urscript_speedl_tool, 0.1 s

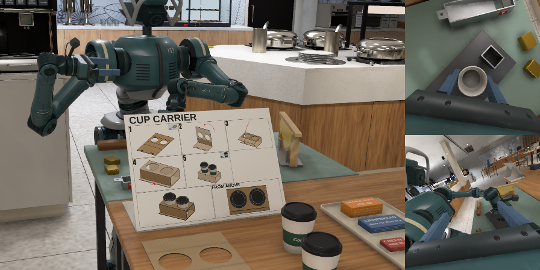R -304 244 1679, 88 7 47, 45 17 -87, 110. L -96 504 1632, -10 92 -39, -97 1 26, 57. Base. Camera 572, 1 27 96, 100 -3 0

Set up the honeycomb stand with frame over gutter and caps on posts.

speedl(in_tool([0.000, 0.000, 0.000, 0.00, 0.00, 0.00]), a=5) # right
rq_move(0) # right
speedl(in_tool([0.000, 0.000, 0.000, 0.00, 0.00, 0.00]), a=5) # left
rq_move(153) # left
set_base([0.000, 0.000, 0.00])
